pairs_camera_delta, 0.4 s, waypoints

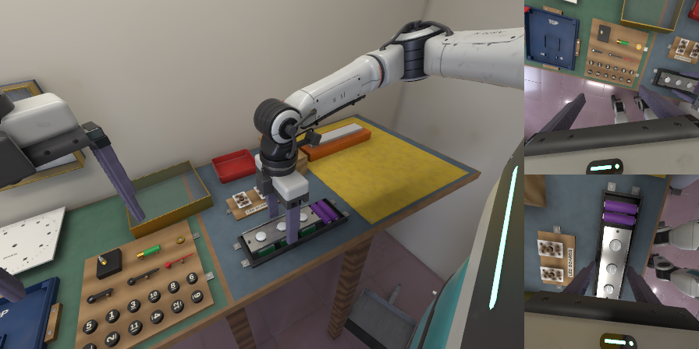R 46 115 549, 8 78 62, 44 53 -73, 74. L -222 86 294, 9 78 62, 66 -51 55, 128. Base. Camera 474, -9 -78 -62

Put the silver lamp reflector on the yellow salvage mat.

R: position x=+0 y=+0 z=+0 rotation rx=+0.0 ry=+0.1 rz=+0.1 grip=-12
